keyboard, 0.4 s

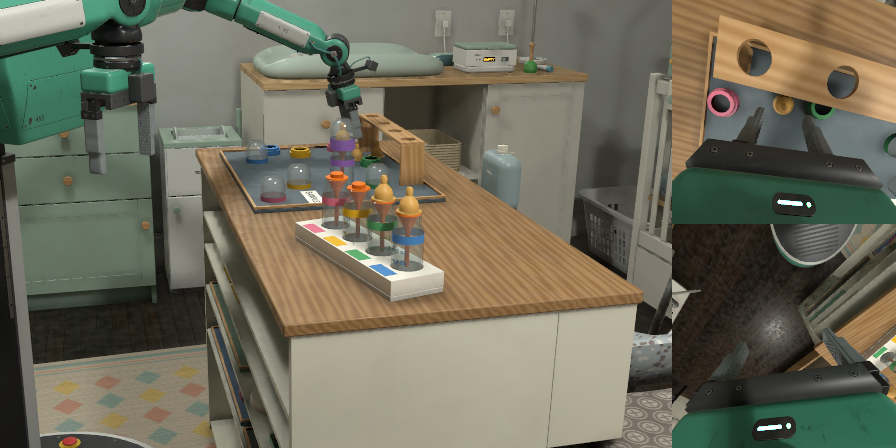R -288 288 1223, 0 100 0, 35 0 94, 110. L 48 463 2257, 23 97 8, 32 1 -95, 56. Base. Camera 1385, 0 30 95, 100 -1 0

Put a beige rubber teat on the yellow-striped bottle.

L> d3 f39 x6
